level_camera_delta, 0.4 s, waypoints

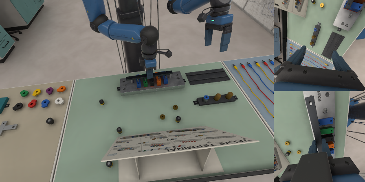R 26 539 507, -1 100 -1, -13 0 99, 20. L 319 397 528, 12 94 -32, -25 34 91, 88. Base. Camera 659, -6 80 60, 100 7 0

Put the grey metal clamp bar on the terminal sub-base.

R511506535501503499489 L500500500 B500500500
